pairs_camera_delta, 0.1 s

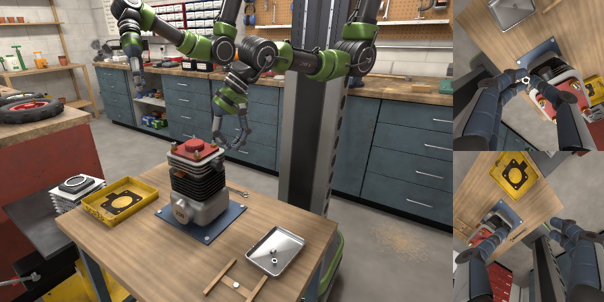R -275 -208 826, 4 90 44, -28 -41 87, 70, tips 0 -45 145, 12 43 147, -12 43 146. L 14 -18 696, 4 91 42, -97 14 -21, 1, tips 0 9 145, 12 -10 146, -12 -8 146. Base. Camera 549, -4 -90 -44

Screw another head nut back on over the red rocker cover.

R: position x=+0 y=+0 z=+0 grip=+1 thumb thumb_x=+0 thumb_y=+0 thumb_z=+0 index index_x=+0 index_y=+0 index_z=+0 middle middle_x=+0 middle_y=+0 middle_z=+0 | L: position x=-41 y=-41 z=+23 rotation rx=+0.2 ry=+5.4 rz=+2.6 grip=-1 thumb thumb_x=+0 thumb_y=-7 thumb_z=-3 index index_x=+0 index_y=+6 index_z=-3 middle middle_x=+0 middle_y=+5 middle_z=-2 | base forward=+0 left=+0 turn_left=+0.0
